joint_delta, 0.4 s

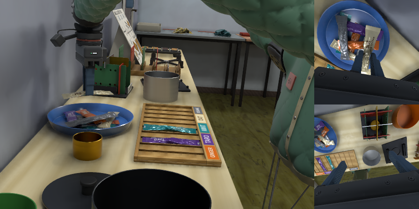R joints 138 57 -111 115 121 -98 55, 613 -293 309, 0 0 -100, 0 -100 0, 110. L joints 116 23 -111 105 -69 75 -85, 708 -37 85, 0 0 -100, 36 -93 0, 19. Torso joints 449. Camera 579 915 328, -6 -96 -28, -100 4 6

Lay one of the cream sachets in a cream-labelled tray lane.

L509504510525505504512499
